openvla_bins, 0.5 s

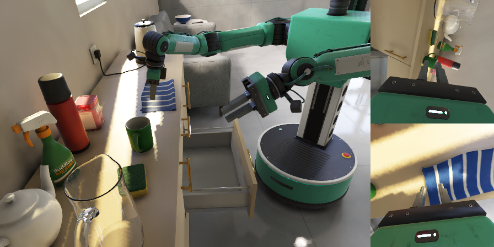R -129 -119 982, -13 78 61, 0 -62 79, 34. L 115 -26 655, -84 51 16, -50 -66 -55, 20. Camera 1318, -7 -82 -56

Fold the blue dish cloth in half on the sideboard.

128 130 121 129 127 129 79 128 128 128 128 128 128 47
